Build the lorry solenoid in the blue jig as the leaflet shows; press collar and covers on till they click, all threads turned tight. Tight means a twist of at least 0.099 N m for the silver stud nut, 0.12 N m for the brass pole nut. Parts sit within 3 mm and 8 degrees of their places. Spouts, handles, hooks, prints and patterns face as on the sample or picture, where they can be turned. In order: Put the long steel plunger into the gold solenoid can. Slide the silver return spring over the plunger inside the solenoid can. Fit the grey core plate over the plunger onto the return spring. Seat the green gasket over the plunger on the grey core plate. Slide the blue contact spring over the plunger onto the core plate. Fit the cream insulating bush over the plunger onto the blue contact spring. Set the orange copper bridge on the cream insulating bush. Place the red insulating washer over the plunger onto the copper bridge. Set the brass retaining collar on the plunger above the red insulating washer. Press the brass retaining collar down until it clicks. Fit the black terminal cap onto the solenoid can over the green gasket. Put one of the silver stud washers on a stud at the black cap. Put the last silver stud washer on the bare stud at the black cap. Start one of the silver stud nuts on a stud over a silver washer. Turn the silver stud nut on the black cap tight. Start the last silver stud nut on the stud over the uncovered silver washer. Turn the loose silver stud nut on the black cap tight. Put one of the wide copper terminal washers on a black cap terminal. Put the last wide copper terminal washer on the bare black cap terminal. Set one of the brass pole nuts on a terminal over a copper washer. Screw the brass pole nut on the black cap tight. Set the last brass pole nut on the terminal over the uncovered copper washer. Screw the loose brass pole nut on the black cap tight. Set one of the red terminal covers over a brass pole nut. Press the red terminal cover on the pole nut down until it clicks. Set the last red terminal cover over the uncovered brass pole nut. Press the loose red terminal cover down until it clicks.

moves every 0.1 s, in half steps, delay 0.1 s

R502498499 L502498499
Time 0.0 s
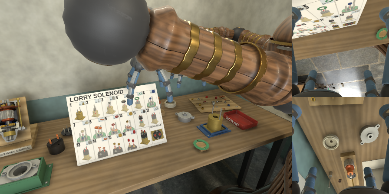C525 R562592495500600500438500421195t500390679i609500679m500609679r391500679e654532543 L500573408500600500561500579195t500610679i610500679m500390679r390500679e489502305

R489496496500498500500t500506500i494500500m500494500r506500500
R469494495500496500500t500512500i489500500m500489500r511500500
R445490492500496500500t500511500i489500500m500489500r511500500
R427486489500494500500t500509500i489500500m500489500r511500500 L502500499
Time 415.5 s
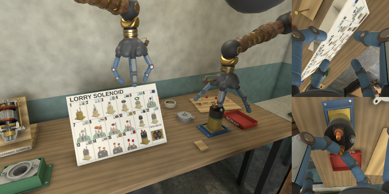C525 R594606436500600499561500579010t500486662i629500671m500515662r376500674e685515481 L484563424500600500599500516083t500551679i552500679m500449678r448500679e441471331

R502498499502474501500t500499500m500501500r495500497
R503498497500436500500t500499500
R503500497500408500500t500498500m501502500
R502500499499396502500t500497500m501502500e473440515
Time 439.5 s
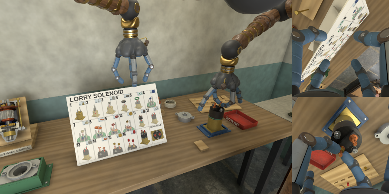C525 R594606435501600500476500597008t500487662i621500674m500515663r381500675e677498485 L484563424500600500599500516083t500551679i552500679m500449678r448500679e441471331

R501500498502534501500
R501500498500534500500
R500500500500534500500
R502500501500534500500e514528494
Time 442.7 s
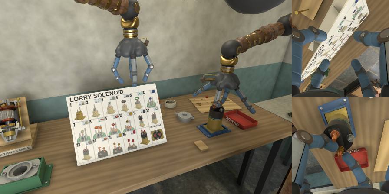C525 R593606436500600500567500574021t500480663i645500658m500520663r356500659e685514481 L484563424500600500599500516083t500551679i552500679m500449678r448500679e441471331

R502478499e502496501
R502466501
R502452509i501500500
R501446525500502500500t500497500m500502500
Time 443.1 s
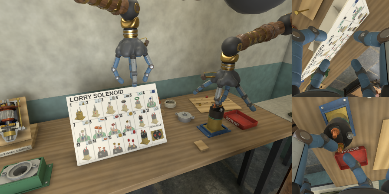C525 R593600436500600500567500574022t500479663i645500657m500521663r356500660e686511482 L484563424500600500599500516083t500551679i552500679m500449678r448500679e441471331

R499472560500514500500
R496506593500526500500t500498500
R497530610500530500500e528516489
R498540608500532500500
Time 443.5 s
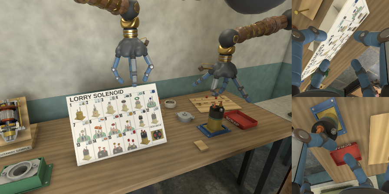C525 R592597451500600500576500565027t500477663i646500657m500523663r356500660e691509481 L484563423500600500599500516083t500551679i552500679m500449678r448500679e441471331

R497548605502532501500
R495552605502532501500
R495554603502532501500
R496556601504532501500
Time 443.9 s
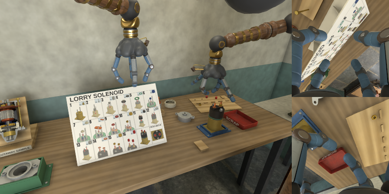C525 R591607475501600499589500545027t500477663i646500657m500523663r356500660e692514480 L484563424500600500599500516083t500551679i552500679m500449678r448500679e441471331

R497560595504532501500
R498564587502530501500e478544491
R499566568502522501500
R499562546504514501500
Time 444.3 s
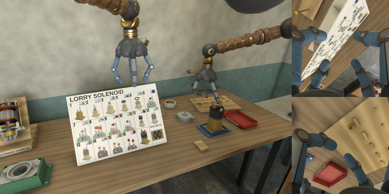C525 R590621495501600498597500524027t500477663i646500657m500523663r356500660e688522478 L484564424500600500599500516083t500551679i552500679m500449678r448500679e441471331

R500548523
R501536504503502503500
R502520499
R502506499502500501500
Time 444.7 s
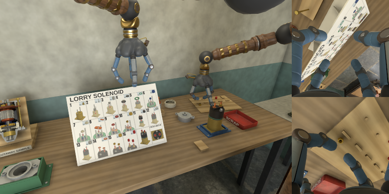C525 R590631500500600500598500519027t500477663i646500657m500523663r356500660e686526477 L484564424500600500599500516083t500551679i552500679m500449678r448500679e441471331

hold
hold
R501512498500494500500
R501524498500490500500
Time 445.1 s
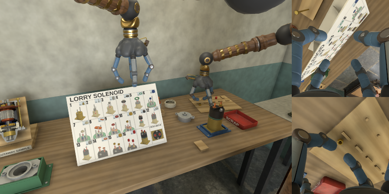C525 R590631500500600500598500520027t500477663i646500657m500523663r356500660e685526477 L484564424500600500599500516083t500551679i552500679m500449678r448500679e441471331

R501532498500490500500
R502534499500494500500
R502528499
R502518501
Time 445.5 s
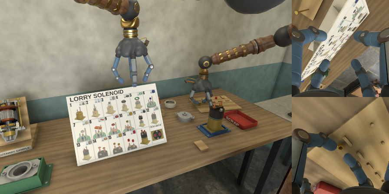C525 R589638500501600500597500526027t500477663i646500657m500523663r356500660e683529476 L484564424500600500599500516083t500551679i552500679m500449678r448500679e441471331

R502510499
R502506499
hold
hold
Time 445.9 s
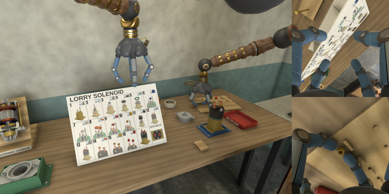C525 R589641500500600500597500526027t500477663i646500657m500523663r356500660e683530476 L484563424500600500599500516083t500551679i552500679m500449678r448500679e441471331

Rt500503500m500497500r498500498
Rt500505500m500495500
Rt500505500
Rt500505500m500495500
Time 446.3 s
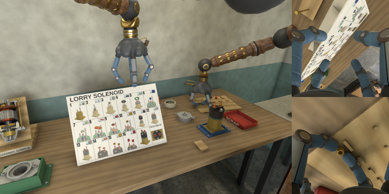C525 R589641500500600500597500526019t500481663i646500657m500519663r357500660e683530476 L484563424500600500599500516083t500551679i552500679m500449678r448500679e441471331

Rt500505500m500495500
Rt500505500m500495500
Rm500497500
Rt500502498i499500501m500497497r498500498
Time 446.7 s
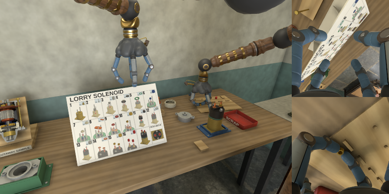C525 R589641500500600500597500526012t500485664i646500657m500516664r357500661e683530476 L484563424500600500599500516083t500551679i552500679m500449678r448500679e441471331

R502498499t500503497i495500504m500494495r502500501
R502494499i491500507r505500504
R502486499t500504497i492500507m500493496r506500505
R502478499i492500506r504500503
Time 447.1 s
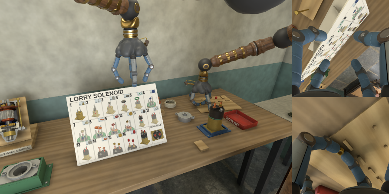C525 R589640500500600500597500525011t500485663i639500664m500516663r365500667e683529476 L484564424500600500599500516083t500551679i552500679m500449678r448500679e441471331

R502472499i492500506m500494497
R502468499
R502466499i493500505r502500501
R501478498r503500502
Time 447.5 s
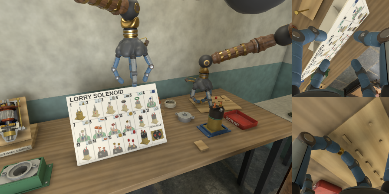C525 R589633500500600500597500526011t500485663i631500669m500516663r367500668e685525477 L484563424500600500599500516083t500551679i552500679m500449678r448500679e441471331

Rm500494496r504500502
Ri499500500r504500503
hold
R503496497r504500502
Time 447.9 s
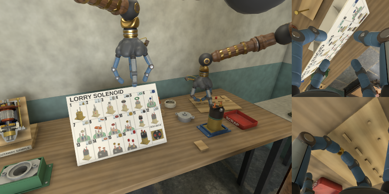C525 R589632500500600500597500525011t500485663i627500672m500515663r371500671e685525477 L484564424500600500599500516083t500551679i552500679m500449678r448500679e441471331

R504480495i497500502r499500499
R503462490500496500500i495500503r498500499e508488502
R501456482500482500500r502500501
R500460473500466500500i498500501r502500501
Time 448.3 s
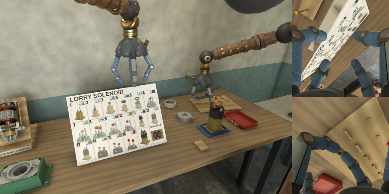C525 R589626498500600500595500531011t500485663i624500674m500515663r371500671e686522478 L484563424500600500599500516083t500551679i552500679m500449678r448500679e441471331

R500462465500454500500i499500500r499500499
R499462460500446500500i499500500r501500500
R500464456498444499500
R501468454498444499500i499500501
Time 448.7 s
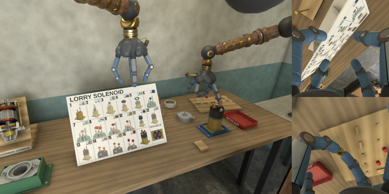C525 R589618490500600500576499565011t500485663i622500674m500515663r374500672e687514480 L484564424500600500599500516083t500551679i552500679m500449678r448500679e441471331

R499470454498444499500r504500502
R497470451498442499500e496476507
R499470452500444500500
R500472450500444500500
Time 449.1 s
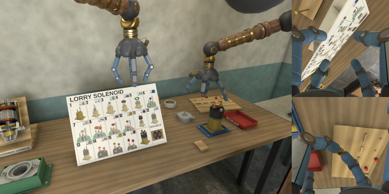C525 R588612479500600501541499591011t500485663i622500675m500515663r378500674e687508482 L484564424500600500599500516083t500551679i552500679m500449678r448500679e441471331

R500472450498444499500i501500499r502500501
R498472449498444499500
R497474451498444499500
R498474449498444499500i499500500m501494496
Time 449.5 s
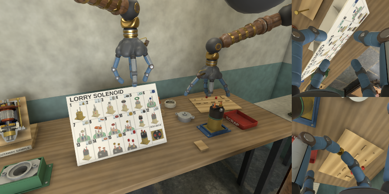C525 R587606469500600500499500600011t500485663i622500674m500515663r379500675e684501484 L484563424500600500599500516083t500551679i552500679m500449678r448500679e441471331

R500474450498444501500
R500474450499444502500e486478504
R500474450500444500500e482478505
R500474450498444499500e474474505
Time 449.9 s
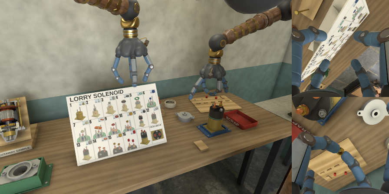C525 R586600458500600500457499590011t500485663i621500675m501515663r379500675e681495485 L484563424500600500599500516083t500551679i552500679m500449678r448500679e441471331

R499474452498444499500e472472504
R498474449500444500500e472474504
R499474448500444500500e474480503
R500476448500444500500
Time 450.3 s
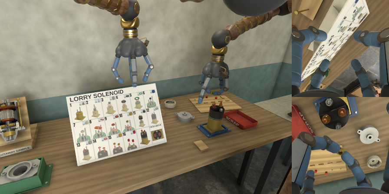C525 R586595447500600500423500564011t500485663i621500675m501515663r379500675e676489486 L484564424500600500599500516083t500551679i552500679m500449678r448500679e441471331

R500478450500444500500
R500482450498446499500
R499482454498452499500
R499490460500462500500
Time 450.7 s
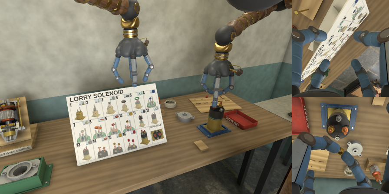C525 R585591437500600500404500528011t500485663i621500674m501515663r379500675e669483486 L484564424500600500599500516083t500551679i552500679m500449678r448500679e441471331

R500506471500480500500
R503518482500494500500
R503514490
hold
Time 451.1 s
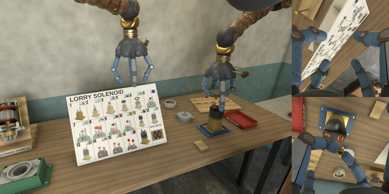C525 R585593432500600500402500518011t500485663i621500674m501515663r379500675e665484486 L484563424500600500599500516083t500551679i552500679m500449678r448500679e441471331

hold
hold
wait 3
R502514501
R502526501
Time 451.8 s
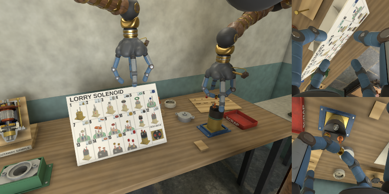C525 R585593432500600500402500518011t500485663i621500674m501515663r379500675e665485486 L484563424500600500599500516083t500551679i552500679m500449678r448500679e441471331

R502530499
R502524499
R504516499
R502510499
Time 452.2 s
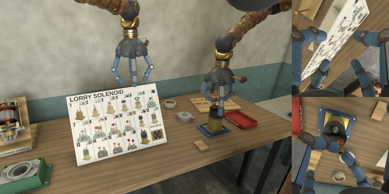C525 R585599432500600500402500518011t500485663i621500674m501515663r379500675e664489486 L484564424500600500599500516083t500551679i552500679m500449678r448500679e441471331

R502506499
R503504497
R502504499
R502506499
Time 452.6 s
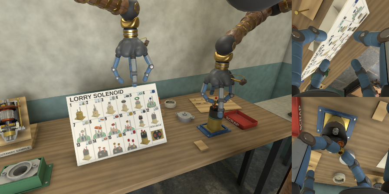C525 R585601432500600500402500519011t500485663i621500674m501515663r379500675e664490486 L484563424500600500599500516083t500551679i552500679m500449678r448500679e441471331

R502508499
R502510499e502512501
R502512499e502514501
R502514499e498512499
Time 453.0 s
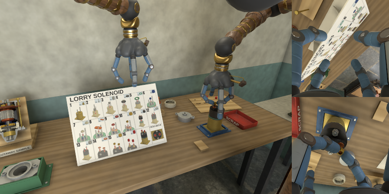C525 R585603432500600500402500519011t500485663i621500674m501515663r379500675e664492486 L484564424500600500599500516083t500551679i552500679m500449678r448500679e441472331

R502510499e500508500
R503508497e500508500
Re500506500
R502500499
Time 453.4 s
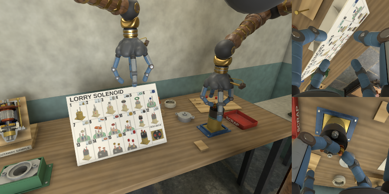C525 R585606432500600500402500518010t500485663i621500674m501515663r379500675e664494486 L484564424500600500599500516083t500551679i552500679m500449678r448500679e441471331

hold
hold
R502498499500506500500t500506496i501500500m499491494r499500499
R502498499500514500500t500508494i499500500m499487491r501500500
R502500499500530500500i497500501r502500501
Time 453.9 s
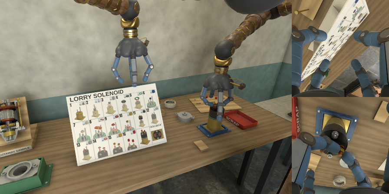C525 R585605432500600500402500522010t500485663i621500674m501515663r379500675e664494486 L484564424500600500599500516083t500551679i552500679m500449678r448500679e441471331

R502500499500550500500i496500502r504500502
R502498499500572500500i497500502e522540496
R502498499500590500500
R502498499502598501500e528560489
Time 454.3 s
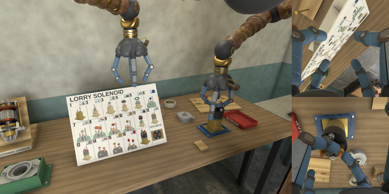C525 R585606432500600500421501561010t500486663i618500676m500515663r382500676e668502485 L484564424500600500599500516083t500551679i552500679m500449678r448500679e441471331

R502500499502600501500
R502500499500602500500i499500500r502500501
R502498501500604500500
R502498501502604501500e525564480
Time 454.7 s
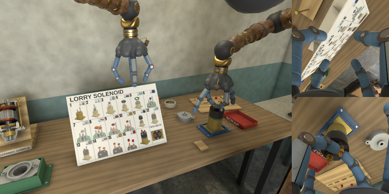C525 R585606432500600499486501599010t500486663i616500677m500515663r383500677e674515482 L484563424500600500599500516083t500551679i552500679m500449678r448500679e441471331

R502498501502604501500
R502500499502592501500
R502498499502568501500e514546481
R502498499500536500500t500505497m500493495
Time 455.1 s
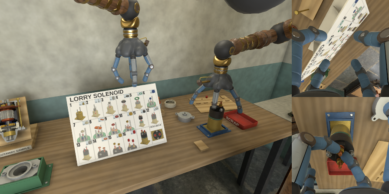C525 R585606433500600500555500583009t500486663i616500677m500515663r384500677e678528477 L484563424500600500599500516083t500551679i552500679m500449678r448500679e441471331

R502500499500498500500t500501500m500499500
R502498499500460500500t500499500m500501500
R502498499500424500500t500498500m500501500
R502500499499402502500t500498499m500502499e481438524
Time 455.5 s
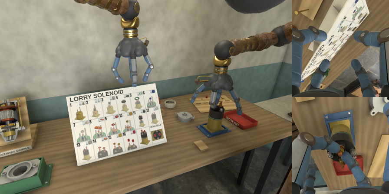C525 R584605433500600500546500589012t500484664i616500677m500516664r384500677e676523479 L484563424500600500599500516083t500551679i552500679m500449678r448500679e441471331

R502500499499394502500t500497499m500502499
R503498497500394500500t500497499m501503499e475438520
R502498499500398500500
R503498497498400499500t500499500i505500497r494500497
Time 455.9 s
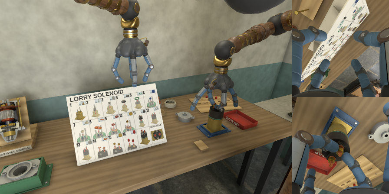C525 R585606432500600500468500595018t500481662i616500677m500519662r384500677e671509484 L484564424500600500599500516083t500551679i552500679m500449678r448500679e441471331

R502498499498400499500i516500492r484500491e476444512
R502498499500402500500i517500490r480500488
R504498499500408500500i520500487r480500488
R504498499500420500500t500501500i518500487m500499500r482500487e480458505
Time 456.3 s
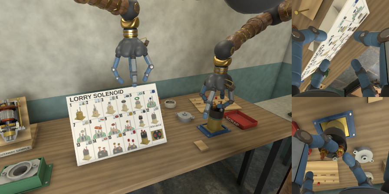C525 R585606432500600500412500548020t500480662i630500669m500520662r369500668e665496486 L484564424500600500599500516083t500551679i552500679m500449678r448500679e441471331

R502498499500452500500t500504500m500496500
R502498499500488500500t500504500
R503498497498524501500t500505500i501500499m500495500r498500498
R502500499498550501500t500502500m500495500
